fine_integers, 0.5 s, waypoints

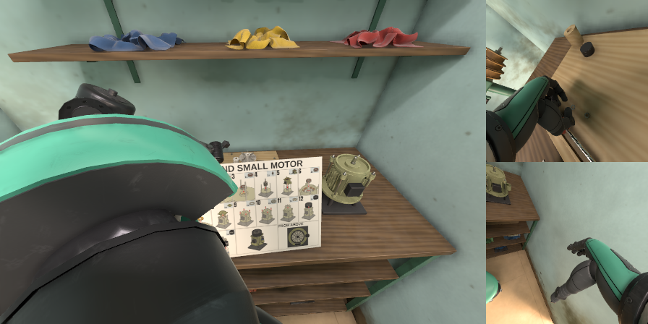R 259 -376 481, 0 0 -100, 99 14 0, 96, tips 15 -12 123, 21 106 124, 4 106 125, -13 107 122, -28 104 102. L 192 642 29, -4 0 -100, 51 -86 -3, 5, tips 17 -32 107, 18 -61 108, 7 -43 74, -10 -40 66, -22 -39 59. Base. Head 57 39. Camera 49 71 586, 42 65 -63, 84 -55 -1
25853,-37629,48106,20635,23666,67,9600,1494,-1205,12306,2111,10566,12424,395,10633,12532,-1255,10669,12162,-2816,10436,10223,19163,64195,2912,-30115,-8356,620,549,1726,-3188,10677,1791,-6147,10767,659,-4327,7386,-965,-3991,6579,-2167,-3946,5918,0,0,0,9928,6810

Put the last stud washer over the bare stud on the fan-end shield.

25953,-37533,48116,20638,23667,61,9600,1492,-1200,12307,2112,10562,12425,393,10631,12533,-1256,10666,12164,-2816,10434,10224,18893,64253,573,-30060,-8765,1279,616,1719,-3209,10674,1748,-6148,10756,656,-4328,7398,-969,-4015,6549,-2145,-3953,5841,-29,33,-3,9915,6810
